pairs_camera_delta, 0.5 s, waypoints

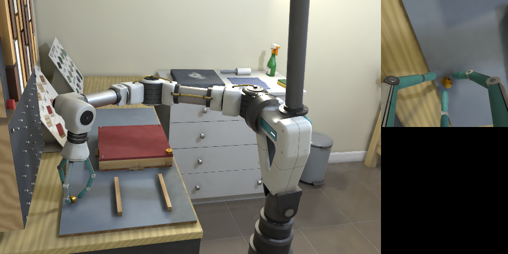R -391 226 1209, -20 91 35, 81 35 -46, 40, tips 0 -26 200, 23 13 200, -22 13 199. Base. Camera 784, 7 -90 -43

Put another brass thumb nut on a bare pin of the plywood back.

position x=+2 y=+0 z=-2 rotation rx=+7.8 ry=-40.5 rz=-21.0 grip=+1 thumb thumb_x=+0 thumb_y=+0 thumb_z=+0 index index_x=+0 index_y=+0 index_z=+0 middle middle_x=+1 middle_y=+0 middle_z=+0 | base forward=+0 left=+0 turn_left=+0.0
